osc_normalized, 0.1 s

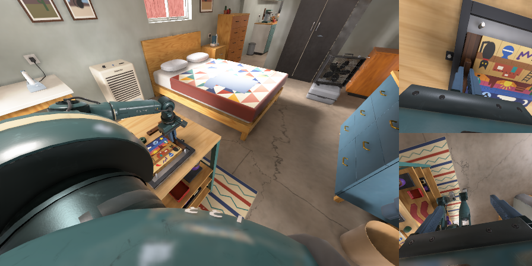R 356 -217 319, 0 0 -100, 0 -100 0, 110. L 387 480 51, 1 -1 -100, -100 0 -1, 11. Base. Head 39 44. Camera 93 52 572, 56 46 -69, 64 -77 0

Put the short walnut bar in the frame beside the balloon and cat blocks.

[0.000, 0.000, 0.000, 0.000, 0.000, 0.000, -1.00, 0.004, -0.005, 0.012, 0.000, 0.000, -0.014, 0.53, 0.000, 0.000, 0.000, 0.000, 0.000]
